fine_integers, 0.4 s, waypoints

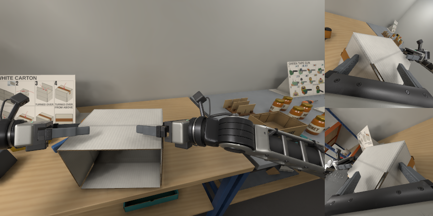R 412 19 192, 50 80 -32, 68 -60 -43, 110. L 410 239 190, 51 -80 -32, -68 -60 43, 110. Base. Camera 130 -1 423, 86 -1 -50, -1 -100 0
41248,1932,19245,-19863,-5508,-10933,11000,41024,23950,19048,19848,-5507,10968,11000,0,0,0

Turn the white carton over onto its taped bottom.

41903,2407,21412,-20241,-4820,-9303,11000,41784,23266,21323,20215,-4802,9288,10996,-7,0,0
